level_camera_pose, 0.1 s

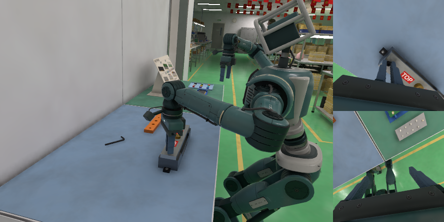R 344 232 1289, 0 100 0, 50 0 87, 110. L 31 385 708, 0 100 -1, -25 0 97, 12. Base. Camera 458, 2 33 94, 100 -5 0
R586558572500600500550500587110 L508596427500600499475500597012 B500500500

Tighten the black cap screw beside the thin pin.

L508596427500600499520501598027
